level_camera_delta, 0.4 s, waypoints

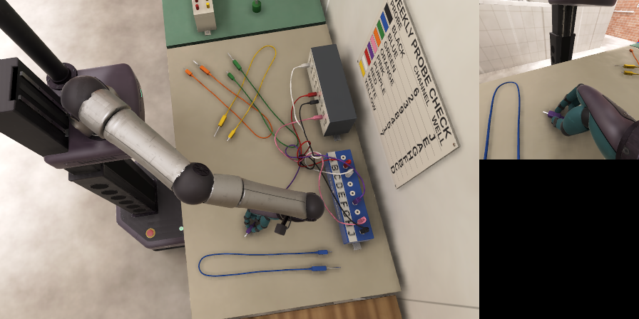R -22 1151 168, -34 83 -44, -79 0 62, 0, tips 15 36 124, 16 58 125, 7 44 64, -10 42 57, -22 41 51. Base. Camera 1168, -5 94 33, 100 5 0

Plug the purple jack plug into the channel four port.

R500470510500500500499t502519493i503483494m500501499r499501499l500500500 B500500500
